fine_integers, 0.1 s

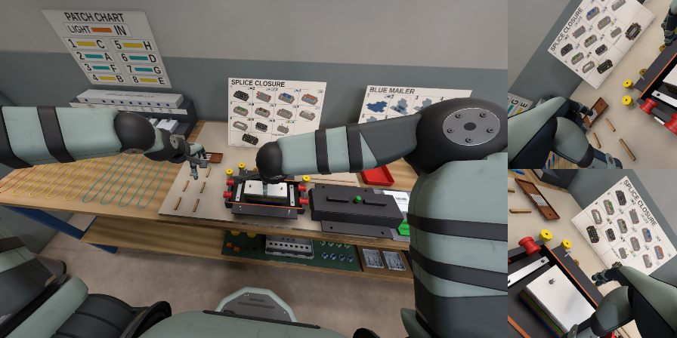R 481 3 121, 0 -1 -100, 100 0 0, 81, tips 13 -11 103, 20 90 104, 6 89 105, -8 34 55. L 482 222 171, 1 0 -100, -100 1 -1, 52, tips 13 4 105, 15 -83 105, 5 -37 73, -8 -34 55. Base. Head 6 49. Camera 132 10 582, 65 7 -75, 10 -99 0
48087,350,12071,22168,22214,-86,8060,1254,-1063,10313,1965,8950,10409,563,8917,10530,-825,3387,5533,48227,22179,17145,-22016,22287,-163,5158,1250,392,10451,1460,-8337,10540,455,-3714,7341,-811,-3405,5502,0,0,0,1031,8514

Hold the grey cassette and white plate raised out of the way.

48088,348,12071,22168,22214,-85,8060,1258,-1041,10350,1936,8911,10412,570,8938,10526,-825,3338,5487,48230,22180,17143,-22016,22285,-158,8060,1254,910,10353,1979,-8904,10445,510,-8401,10535,-809,-3405,5512,-13,-16,-1,1033,8514
